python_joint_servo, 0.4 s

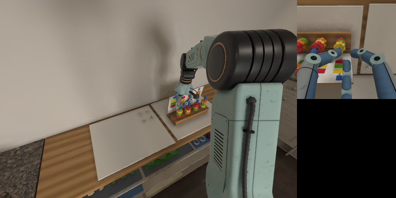R joints 29 20 95 3 61 -89, 438 -237 187, 0 0 -100, 51 86 0, 20, tips 0 -20 148, 15 9 147, -14 8 147. Torso joints 308. Base. Head -27 39. Camera 46 171 662, 69 -35 -64, -45 -89 0
arm.servo_j([0.502, 0.342, 1.649, 0.053, 1.072, -1.561])
arm.gripper.move(0.020)
arm.move_thumb(0.000, -0.020, 0.148)
arm.move_index(0.015, 0.009, 0.147)
arm.move_middle(-0.014, 0.008, 0.147)
torso.move(0.308)
base.move(0.000, 0.000, 0.000)
head.move(-0.472, 0.688)

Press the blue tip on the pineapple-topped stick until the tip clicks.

arm.servo_j([0.450, 0.174, 1.770, 0.048, 1.120, -1.505])
arm.gripper.move(0.082)
arm.move_thumb(0.000, -0.049, 0.146)
arm.move_index(0.042, 0.024, 0.147)
arm.move_middle(-0.042, 0.025, 0.147)
